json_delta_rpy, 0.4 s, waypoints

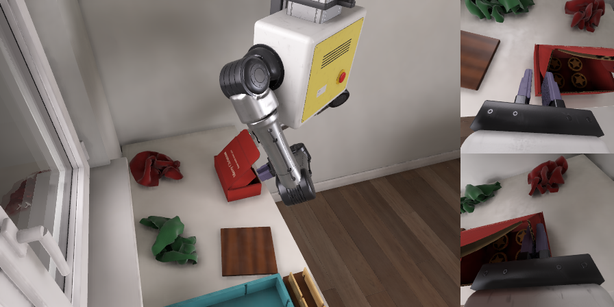R 311 -42 119, 51 79 -36, 83 -56 -4, 3. L 96 34 140, 53 68 -50, 77 -63 -4, 21. Base. Camera -450 831 1117, 50 -55 -67, -74 -67 0

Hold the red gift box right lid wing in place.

{"right": {"position": {"x": 0.0, "y": 0.3, "z": -0.8}, "rotation": {"roll": -0.2, "pitch": 0.3, "yaw": -0.1}, "grip": 0.06}, "left": {"position": {"x": -28.3, "y": 23.7, "z": 6.8}, "rotation": {"roll": -11.7, "pitch": 10.0, "yaw": -15.5}}, "base": {"forward": -0.2, "left": 0.1, "turn_left": 0.0}}
